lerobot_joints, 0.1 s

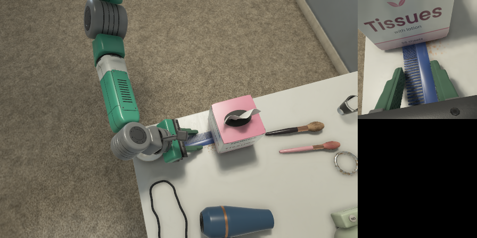R joints 32 50 -48 52 81 -88 92, 603 38 16, 0 73 -68, 100 1 0, 39. Torso joints 176. Camera 767 -21 684, -34 4 -94, 25 97 -5
{"j1.pos": 31.8, "j2.pos": 49.6, "j3.pos": -47.8, "j4.pos": 52.1, "j5.pos": 81.1, "j6.pos": -87.5, "j7.pos": 92.4, "grip.pos": 35, "t1.pos": 176.4}

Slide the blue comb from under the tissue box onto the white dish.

{"j1.pos": 32.8, "j2.pos": 50.0, "j3.pos": -49.9, "j4.pos": 57.6, "j5.pos": 77.2, "j6.pos": -88.2, "j7.pos": 97.8, "grip.pos": 31, "t1.pos": 176.4}
